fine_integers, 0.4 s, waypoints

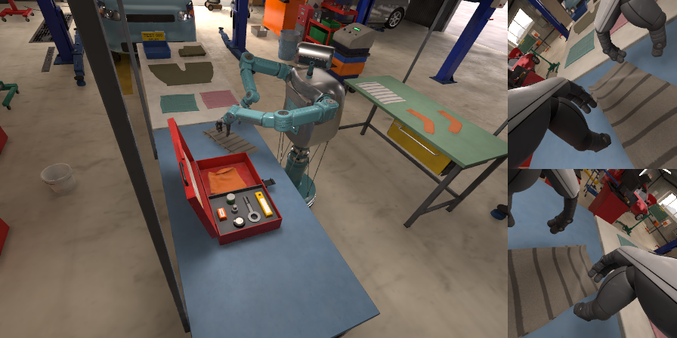R 506 -117 111, 0 0 -100, 84 -55 0, 52, tips 15 13 124, 21 80 125, 4 80 125. L 607 -14 111, 0 0 -100, -39 92 0, 52, tips 15 -13 124, 21 -81 125, 4 -80 125. Base. Camera 971 1228 1030, -32 -66 -68, -93 36 9
50556,-11706,11074,-27594,-14929,-41,5223,1485,1288,12408,2087,8002,12524,402,8021,12534,60694,-1428,11142,6168,-30760,22,5195,1487,-1335,12412,2140,-8051,12516,392,-8009,12525,0,0,0

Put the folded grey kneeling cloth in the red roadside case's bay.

48815,-10117,11029,-28811,-12601,-48,5223,1493,1298,12410,2119,8063,12511,410,7964,12503,60252,-4177,11085,2016,-31366,-50,5204,1471,-1297,12436,2128,-8046,12487,368,-8071,12537,-5,7,0
